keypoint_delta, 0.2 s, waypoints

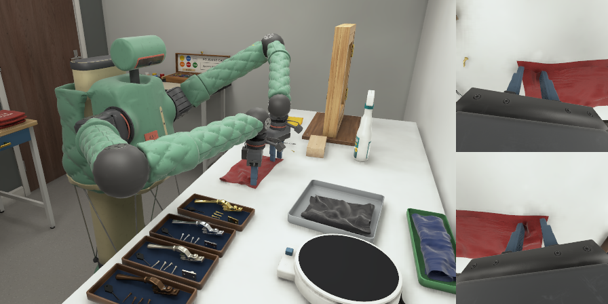R 92 538 1047, -1 100 0, -15 0 -99, 33. L 193 540 1244, 0 100 1, -70 0 -71, 33. Base. Camera 558, 0 39 92, 100 0 0

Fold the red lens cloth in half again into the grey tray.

R499481498503501501501501501 L500480503498501493502501502 B500500500
